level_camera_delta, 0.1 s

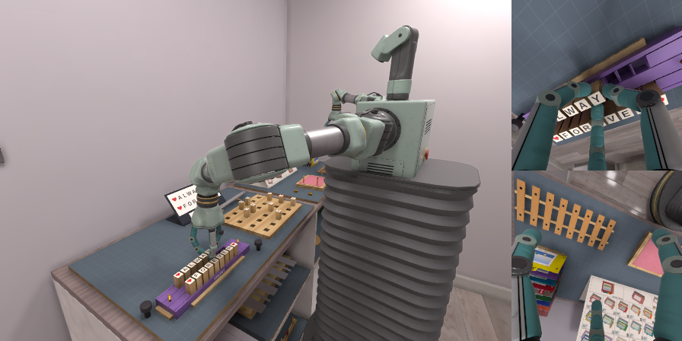R 513 213 1546, 0 100 0, -64 0 -76, 142, tips 0 -82 147, 71 41 147, -71 41 147. L -149 423 603, -5 100 -4, 55 6 83, 20, tips 0 17 146, 15 -8 147, -18 -9 147. Base. Camera 492, -1 28 96, 100 2 0

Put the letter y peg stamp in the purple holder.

R500500500t500500500i500500500m500500500 L501481501500499500509t500507501i506496500m496497500 B500500500
